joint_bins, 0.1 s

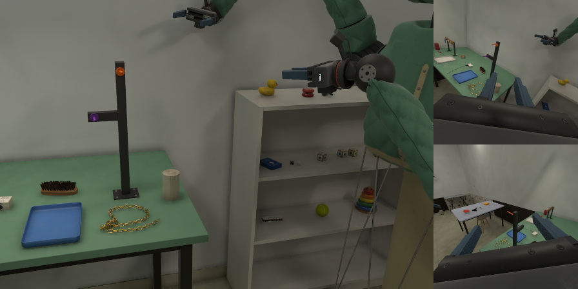R joints 156 14 123 111 -86 -100 33, 617 -633 604, 80 60 -7, 60 -78 18, 110. L joints 46 38 -27 136 -108 53 11, 616 32 517, 39 -91 -13, -92 -40 4, 36. Torso joints 712. Camera 1263 897 707, -43 -84 -34, -90 44 3

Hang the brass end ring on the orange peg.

128 128 128 128 128 128 128 255 127 123 122 122 124 127 124 80 128
